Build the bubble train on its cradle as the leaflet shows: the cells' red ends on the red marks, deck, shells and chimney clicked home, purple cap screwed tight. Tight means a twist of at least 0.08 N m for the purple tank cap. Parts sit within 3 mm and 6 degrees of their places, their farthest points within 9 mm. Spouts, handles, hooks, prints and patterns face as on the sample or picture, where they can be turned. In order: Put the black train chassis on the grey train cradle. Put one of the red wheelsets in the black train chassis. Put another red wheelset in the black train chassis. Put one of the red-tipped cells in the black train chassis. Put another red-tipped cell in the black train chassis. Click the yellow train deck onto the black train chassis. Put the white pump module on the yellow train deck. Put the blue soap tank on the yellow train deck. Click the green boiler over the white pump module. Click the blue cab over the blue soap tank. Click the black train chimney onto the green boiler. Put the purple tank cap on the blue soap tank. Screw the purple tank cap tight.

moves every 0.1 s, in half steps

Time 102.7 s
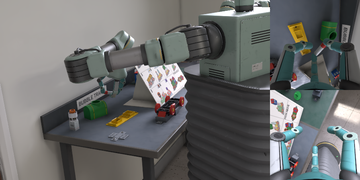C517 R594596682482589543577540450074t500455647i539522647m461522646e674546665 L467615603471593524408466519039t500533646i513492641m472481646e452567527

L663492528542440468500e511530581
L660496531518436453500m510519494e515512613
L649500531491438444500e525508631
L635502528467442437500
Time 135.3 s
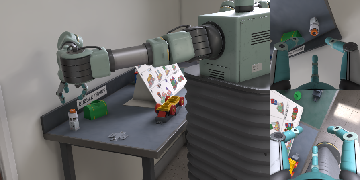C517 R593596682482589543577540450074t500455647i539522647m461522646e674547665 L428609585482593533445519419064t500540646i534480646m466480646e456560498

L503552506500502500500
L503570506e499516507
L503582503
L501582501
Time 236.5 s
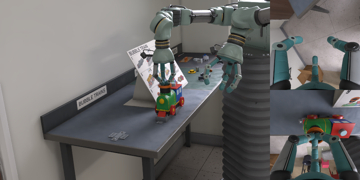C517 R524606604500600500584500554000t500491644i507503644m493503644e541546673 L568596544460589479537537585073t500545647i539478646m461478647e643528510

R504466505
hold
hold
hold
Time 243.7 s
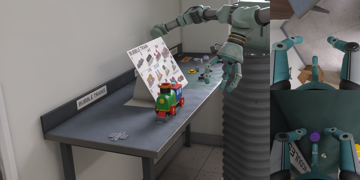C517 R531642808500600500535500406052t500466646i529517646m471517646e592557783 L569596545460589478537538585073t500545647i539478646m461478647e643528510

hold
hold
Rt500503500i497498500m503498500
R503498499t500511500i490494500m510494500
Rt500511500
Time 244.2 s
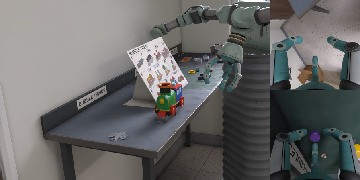C517 R531642808500600500535500406045t500470646i526515647m474515646e592557783 L568596545460589478537538585073t500545647i539478646m461478647e643528510

Rt500511500i490494500m510494500
Rt500502500i497498499m503498499
Rt500505498i492496497m507496497
Rt500501500i499499500m501500500
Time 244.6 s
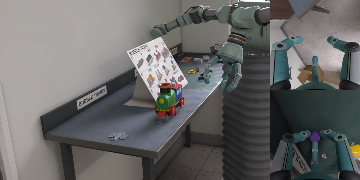C517 R531642808500600500535500406026t500478646i518510646m482510646e592557783 L568596545460589478537538585073t500545647i539478646m461478647e643528510

R502494496t500504499i495497499m505497499
R502482496t500507498i491495497m509495497
R502464496t500508497i489494495m511494495
R504438497504498502500
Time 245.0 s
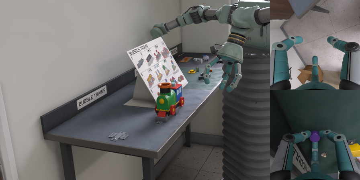C517 R531640807500600500536500407024t500480646i517510646m483510646e593557783 L568596545460589478537538585073t500545647i539478646m461478647e643528510

R507414495508494507500
R510392485519486515500e580514528
R516380479531478526500e600520530
R522372469544468531500
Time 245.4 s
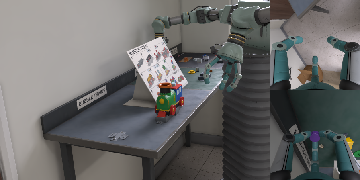C517 R531629806495600505540506408024t500480646i517510646m483510646e604559787 L568596545460589478537538585073t500545647i539478646m461478647e643528510

R529370459554456534500
R533374445557442529500
R538380432556430519500
R540392419549422502500e556488506
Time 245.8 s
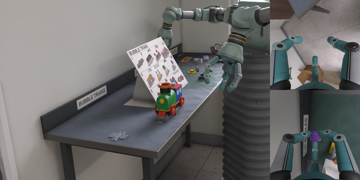C517 R535609800475593528557537427024t500480646i517510646m483510646e621561790 L569596545460589478537538585073t500545647i539478646m461478647e642528510

R542406411541416488500
R542418407534414475500
R542430404531412469500
R542440400527410467500
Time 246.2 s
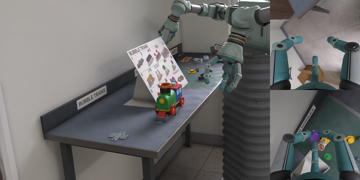C517 R541593785465587534586544475024t500480646i517510646m483510646e626557791 L568596545460589478537538585073t500545647i539478646m461478647e642528510

R542446395524410465500
R541454392522410464500e471470498
R538460391518410464500e456478496
R534466389516408463500
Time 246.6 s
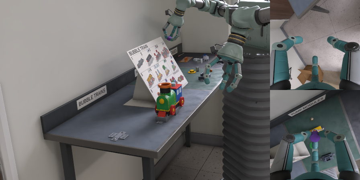C517 R547586768466590528593527524024t500480646i517510646m483510646e622551790 L569596545460589478537538585073t500545647i539478646m461478647e642528510

R532470388513408464500
R531476387511408463500
R529480386509408464500
R524484386506406464500
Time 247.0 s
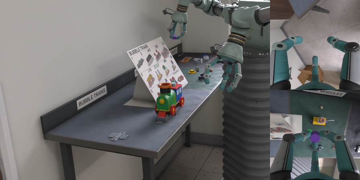C517 R552582750473594519573507568024t500480646i517510646m483510646e611548789 L568596545460589478537538585073t500545647i539478646m461478647e642528510

R523486385503406465500
R518490384501406469500
R516494383500404470500
R515496382499404472500
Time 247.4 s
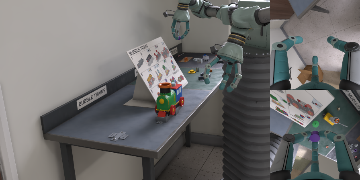C517 R554580734481598511536497593024t500480646i517510646m483510646e594550784 L568596545460589478537538585073t500545647i539478646m461478647e642528510

R511498381499402477500e378508435 Le499500502
R508500379500402479500e383498431
R505502379500402484500
R502504380501402489500
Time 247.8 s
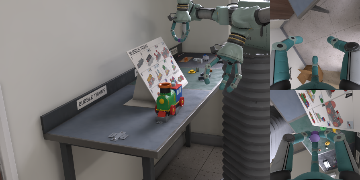C517 R556581713492600503477495597024t500480646i517510646m483510646e575551773 L568596545460589478537538585073t500545647i539478646m461478647e642528510

R500508379499400493500
R497512377500400500500
R494512378500400504500
R492514379500402509500
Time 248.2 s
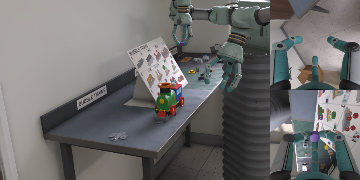C517 R555583693493600500430495571024t500480646i517510646m483510646e559550758 L568596545460589478537538585073t500545647i539478646m461478647e642527510

R490516382500402512500
R487518383500402516500e437502399
R484520384500402521500e445504401
R481520385500404525500
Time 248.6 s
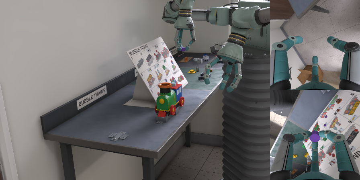C517 R553585677488599496406490531024t500480646i517510646m483510646e548550742 L569596544460589478537538585073t500545647i539478646m461478647e643528510

R479522385501406530500
R474526378503406527500
R466530367509408516500i489495494m509494495
R457536358514416499500e465504378
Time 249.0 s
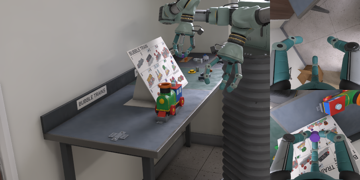C517 R548590655478597488407476474024t500480646i517510646m483510646e541549727 L569596544460589478537538585073t500545647i539478646m461478647e643528510

R450540354521428482500e469506353
R448542362524446472500
R453542378523462471500
R462536404517478477500
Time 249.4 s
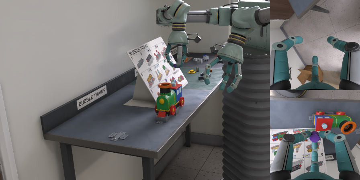C517 R540597633493600495419492442024t500480646i516510645m482509646e537549705 L568596544460589478537537585073t500545647i539478646m461478647e643528510

R473532433510488485500i491495496m511495495
R484522459
R493514480
hold
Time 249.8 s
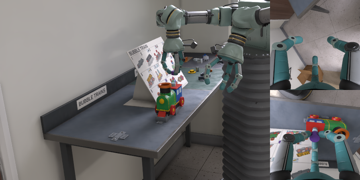C517 R537601624500600500422500438024t500480646i517510646m482510646e537550694 L569596544460589479537537585073t500545647i539478646m461478647e643528510

R500500500500500500500
hold
hold
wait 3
R501498507
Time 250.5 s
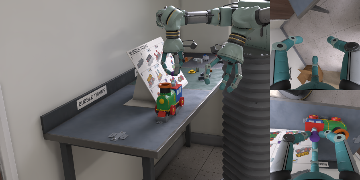C517 R537602623500600500422500438024t500480646i517510646m482510646e537550693 L569596544460589479537537585073t500545647i539478646m461478647e643528510

hold
hold
hold
hold
R498510504
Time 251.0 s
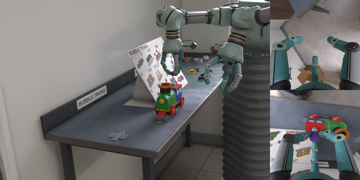C517 R537602624500600500422500438024t500480646i517510646m482510646e537550694 L569596544460589479537537585073t500545647i539478646m461478647e643528510

R497522505
R493536508501500498500
R492544507
R494542506501500498500
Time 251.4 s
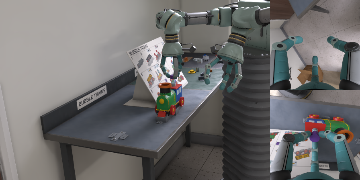C517 R536606624501600500422501438024t500480646i517510646m482510646e537553694 L569596544460589479537537585073t500545647i539478646m461478647e643528510

R498536504
R501526503
R501518503
R501512503
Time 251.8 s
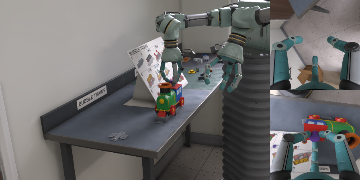C517 R535611625501600501422501438024t500480646i517510646m482510646e537556694 L569596544460589479537537585073t500545647i539478646m461478647e643528510

hold
hold
hold
R501500503500528500500e501518498
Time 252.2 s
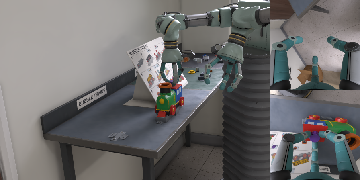C517 R535612625501600501422501438024t500480646i517510646m482510646e537557695 L569596544460589479537537585073t500545647i539478646m461478647e643528510

R501500503500558500500
R501502503502596501500
R501502503502622501500e503538495
R503502504502640501500
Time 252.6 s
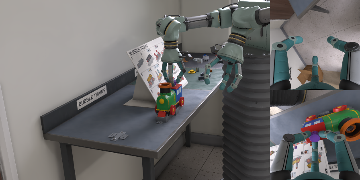C517 R535612625501600501401501483024t500480646i517510646m483510646e537560694 L569596544460589478537537585073t500545647i539478646m461478647e643527510

R503502504502648501500
R503502504502652501500
R501502503502654501500e503524490
R501502503502654501500e502514496
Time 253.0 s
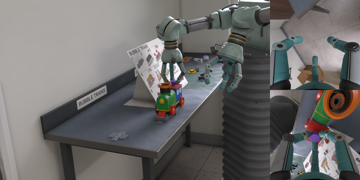C517 R535613625501600501420501560024t500480646i517510646m483510646e538566693 L569596544460589479537537585073t500545647i539478646m461478647e643528510

R501502503502654501500e501506498
R503502504502654501500e500502496
R503502504502654501500e500500500
R503502504502654501500e500502496
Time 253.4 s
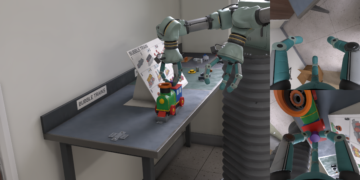C517 R535613625501600501489499599024t500480646i517510646m483510646e538566693 L569596544460589479537537585073t500545647i539478646m461478647e643528510

R501502503502654501500e500502496
R501502503502654501500e500502496
R501500503502654501500e500502496
R501502503502654501500e500502496
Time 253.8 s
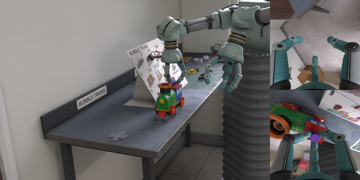C517 R535613625501600501565499576024t500480646i517510646m483510646e538566694 L569596544460589479537537585073t500545647i539478646m461478647e643528510

R501502503502652501500
R501502503502652501500e501506498
R501502503502654501500e500500496
R503502504502654501500e500500496
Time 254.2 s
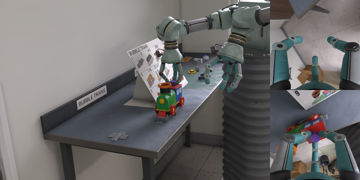C517 R535613625501600501600499504024t500480646i517510646m483510646e538566693 L569596544460589478537537585073t500545647i539478646m461478647e643528510

R503502504502654501500e501506494
R501502503502654501500e501506494
R501502503502654501500e501506494
R501502503502654501500e500500496
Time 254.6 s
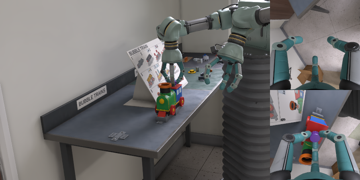C517 R535613625501600501571500429024t500480646i517510646m483510645e538567693 L569596544460589478537537585073t500545647i539478646m461478647e643528510

R501502503502654501500e501504498
R501502503502654501500e501504498
R501502503500650500500i489495495m509493496
R501502503500634500500
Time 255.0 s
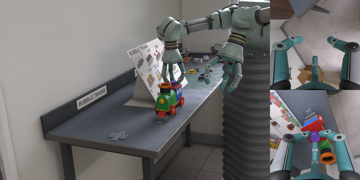C517 R535613625501600501497501400024t500480646i517510646m483510645e538567693 L569596544460589479537537585073t500545647i539478646m461478647e643527510

R501502503500612500500
R501500503500576500500
R503500504500544500500
hold
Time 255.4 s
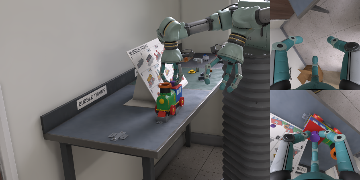C517 R535613625501600500458501409024t500480646i517510646m483510646e539570693 L569596544460589479537537585073t500545647i539478646m461478647e643528510

hold
hold
hold
R501500503500498500500t500505498i492497497m507495497
R501500503500490500500t500502499i497499499m502498499
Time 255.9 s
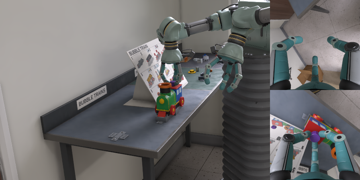C517 R535613625501600500456501410024t500480646i517510646m483510646e539570693 L569596544460589479537537585073t500545647i539478646m461478647e643527510

R502500501500468500500t500499500i501500500m499500500
R501500503500442500500t500498500i502501500m498501500
R501500503500410500500t500497500i503501500m498502500
R501500503498384499500t500496500i504502500m497503500
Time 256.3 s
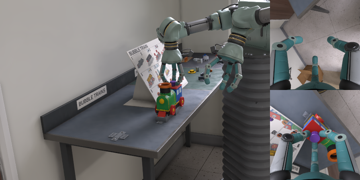C517 R535613625501600501481501402029t500477646i519511646m480511646e538568693 L569596544460589479537537585073t500545647i539478646m461478647e643527510

R503498504498368499500t500494500i505503500m495503500
R503496504498362499500
R503496504498358499500i503502500m497502500
R502496501498358499500i502501501m498501501
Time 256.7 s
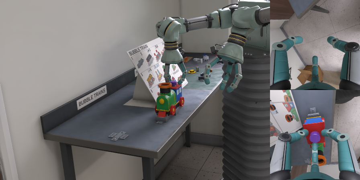C517 R535613625501600501542500409039t500472646i523514646m476513646e537562694 L569596544460589479537537585073t500545647i539478646m461478647e643527510

R502496501498356499500
R501498503498356499500
R501496503498356499500e499470502
R501496503498356499500
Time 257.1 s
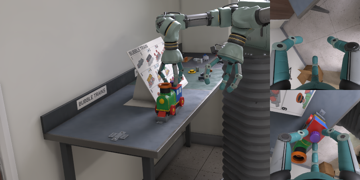C517 R535613625501600501597499475042t500471646i525514647m475514647e537556695 L569596544460589479537537585073t500545647i539478646m461478647e643528510

R503498504498356499500
R501498503498356499500
R503498504498356499500
R502496501498356499500
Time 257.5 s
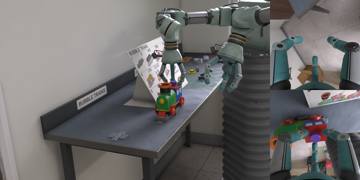C517 R535613625501600501587499550042t500471646i525514647m475514647e537551695 L569596544460589479537537585073t500545647i539478646m461478647e643528510

R502496501498356499500
R502496501498360499500
R501498503498374499500
R503498504498396499500
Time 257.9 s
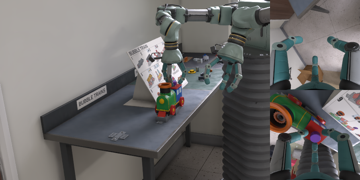C517 R535613624501600501529499596042t500471646i525514647m475514647e537546694 L569596544460589479537537585073t500545647i539478646m461478647e643528510

R503498504498430499500
hold
R501496503500484500500
hold
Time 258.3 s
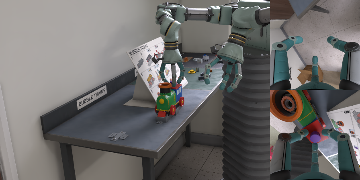C517 R535613625501600501499499600042t500471646i525514647m475514647e538544694 L569596544460589479537537585073t500545647i539478646m461478647e643528510

hold
hold
R503498504500502500500t500503501i496498500m504498500
R503498504500506500500t500510501i495497500m509495500
